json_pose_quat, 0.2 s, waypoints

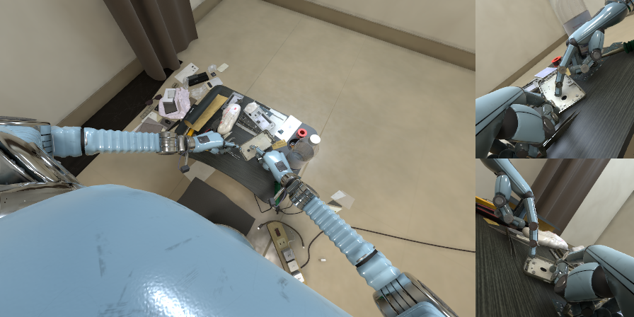R 534 64 272, 4 24 -97, 60 77 21, 0, tips 34 119 86, 32 166 127, 6 63 69, -9 58 62, -21 58 56. L 477 228 284, -6 -13 -99, -86 50 -2, 0, tips 34 -119 85, 32 -168 127, 6 -63 69, -10 -58 63, -22 -58 56. Camera 276 29 925, 31 19 -93, 52 -86 0
{"right": {"position": [0.534, 0.064, 0.272], "rotation": [0.020, -0.316, -0.941, -0.120], "gripper": 0.000, "thumb": [0.034, 0.119, 0.086], "index": [0.032, 0.166, 0.127], "middle": [0.006, 0.063, 0.069], "ring": [-0.009, 0.058, 0.062], "little": [-0.021, 0.058, 0.056]}, "left": {"position": [0.477, 0.228, 0.284], "rotation": [0.056, 0.497, -0.865, 0.042], "gripper": 0.000, "thumb": [0.034, -0.119, 0.085], "index": [0.032, -0.168, 0.127], "middle": [0.006, -0.063, 0.069], "ring": [-0.010, -0.058, 0.063], "little": [-0.022, -0.058, 0.056]}}

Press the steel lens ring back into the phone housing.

{"right": {"position": [0.532, 0.057, 0.256], "rotation": [0.025, -0.323, -0.942, -0.084], "index": [0.028, 0.148, 0.137], "ring": [-0.010, 0.058, 0.063], "little": [-0.020, 0.058, 0.056]}, "left": {"position": [0.479, 0.227, 0.282], "rotation": [0.058, 0.497, -0.865, 0.039], "index": [0.032, -0.167, 0.128], "ring": [-0.010, -0.059, 0.062], "little": [-0.021, -0.058, 0.056]}}
